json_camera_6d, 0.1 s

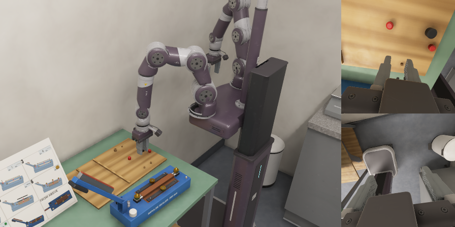R 244 -237 2118, -5 86 51, 63 -38 68, 94. L -135 176 1728, -4 86 51, 64 -37 67, 29. Base. Camera 1127, 5 -86 -51
{"right": {"position": [0.244, -0.237, 2.118], "rotation": [-0.778, -0.354, 0.519, 0.627, -0.376, 0.683], "gripper": 0.094}, "left": {"position": [-0.135, 0.176, 1.728], "rotation": [-0.769, -0.352, 0.534, 0.638, -0.372, 0.674], "gripper": 0.029}, "base": [0.000, 0.000, 0.000]}

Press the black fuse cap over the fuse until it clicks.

{"right": {"position": [0.244, -0.237, 2.119], "rotation": [-0.778, -0.353, 0.519, 0.627, -0.375, 0.683], "gripper": 0.094}, "left": {"position": [-0.140, 0.157, 1.780], "rotation": [-0.746, -0.373, 0.551, 0.664, -0.358, 0.656], "gripper": 0.029}, "base": [0.000, 0.000, 0.000]}
